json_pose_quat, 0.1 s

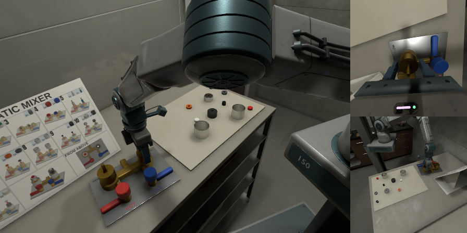R 535 -336 61, 1 0 -100, -19 98 0, 58. Base. Camera 542 142 571, -21 -76 -62, -94 32 -8
{"arm": {"position": [0.535, -0.336, 0.061], "rotation": [0.004, -0.097, 0.995, 0.000], "gripper": 0.058}, "base": [0.000, 0.000, 0.000]}

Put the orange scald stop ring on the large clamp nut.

{"arm": {"position": [0.535, -0.336, 0.091]}}
